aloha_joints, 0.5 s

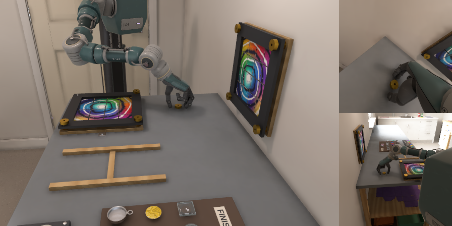R joints 58 39 -58 76 82 -60 -32, 637 -134 15, 0 0 -100, 56 83 1, 46, tips 14 16 124, 24 77 126, 6 77 125, -10 41 66, -22 39 60. Torso joints 660. Base. Camera 1305 -776 452, -66 59 -46, 66 75 2
[1.007, 0.682, -1.011, 1.321, 1.430, -1.051, -0.551, 0.48, 0.014, 0.016, 0.124, 0.024, 0.077, 0.126, 0.006, 0.077, 0.125, -0.010, 0.041, 0.066, -0.022, 0.039, 0.060, 0.660, 0.000, 0.000, 0.000]

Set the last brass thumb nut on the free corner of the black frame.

[1.007, 0.682, -1.011, 1.321, 1.430, -1.051, -0.551, 0.08, 0.015, 0.033, 0.124, 0.024, 0.059, 0.126, 0.006, 0.059, 0.126, -0.010, 0.041, 0.066, -0.021, 0.039, 0.059, 0.660, 0.000, 0.000, 0.000]
